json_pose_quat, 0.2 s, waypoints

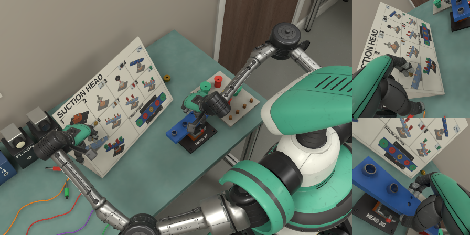R 419 48 974, 1 -20 -98, 100 3 0, 44, tips 16 17 124, 24 76 125, 7 76 125, -10 43 56, -22 42 51. L 521 419 1051, 1 0 -100, -51 86 0, 65, tips 15 -7 125, 24 -87 126, 7 -87 125, -10 -41 66, -21 -39 59. Base. Camera -102 610 2099, 41 -37 -83, -68 -74 -1
{"right": {"position": [0.419, 0.048, 0.974], "rotation": [0.072, 0.691, 0.716, -0.068], "gripper": 0.044, "thumb": [0.016, 0.017, 0.124], "index": [0.024, 0.076, 0.125], "middle": [0.007, 0.076, 0.125], "ring": [-0.010, 0.043, 0.056], "little": [-0.022, 0.042, 0.051]}, "left": {"position": [0.521, 0.419, 1.051], "rotation": [0.002, -0.265, 0.964, -0.001], "gripper": 0.065, "thumb": [0.015, -0.007, 0.125], "index": [0.024, -0.087, 0.126], "middle": [0.007, -0.087, 0.125], "ring": [-0.010, -0.041, 0.066], "little": [-0.021, -0.039, 0.059]}, "base": [0.000, 0.000, 0.000]}

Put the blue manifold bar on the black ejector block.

{"right": {"position": [0.419, 0.048, 0.970], "gripper": 0.029, "thumb": [0.017, 0.046, 0.116], "index": [0.022, 0.061, 0.122], "middle": [0.006, 0.061, 0.121], "ring": [-0.010, 0.042, 0.056]}, "left": {"position": [0.520, 0.419, 1.051], "middle": [0.007, -0.086, 0.125]}}
